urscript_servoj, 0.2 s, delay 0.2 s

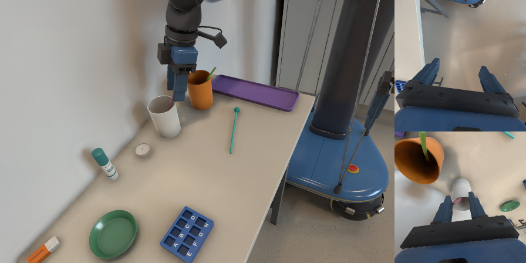R joints 11 11 88 -8 -84 27, 550 -341 918, 23 -18 -96, 62 78 0, 40. L joints -13 18 87 0 -106 13, 533 113 958, 0 0 -100, 0 100 0, 94. Torso joints 801. Camera 927 8 1294, -54 -44 -72, -51 85 -14
servoj([0.1989, 0.1962, 1.5396, -0.1346, -1.4672, 0.4698]) # right
rq_move(147) # right
servoj([-0.2218, 0.3173, 1.5258, -0.0001, -1.8432, 0.2218]) # left
rq_move(0) # left
set_torso([0.801])

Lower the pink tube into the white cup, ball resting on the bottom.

servoj([0.1942, 0.2000, 1.6763, -0.1353, -1.6065, 0.4554]) # right
